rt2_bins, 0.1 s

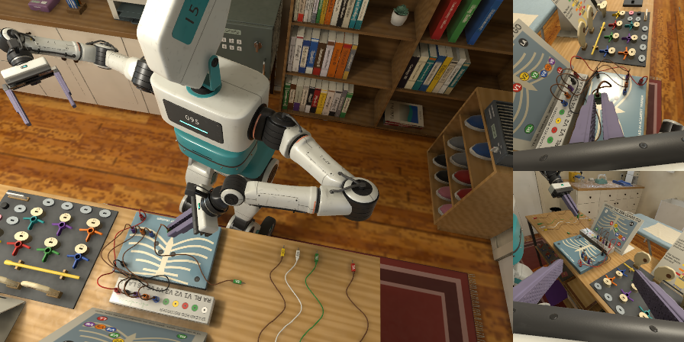R 309 -431 353, 42 79 -44, 88 -47 0, 128. L 422 93 248, 44 -56 -71, -79 -61 -1, 11. Base. Camera 639 459 1145, -48 -24 -84, -47 88 2

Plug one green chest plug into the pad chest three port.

0 128 128 128 128 128 128 0 129 117 114 128 128 128 255 128 128 128
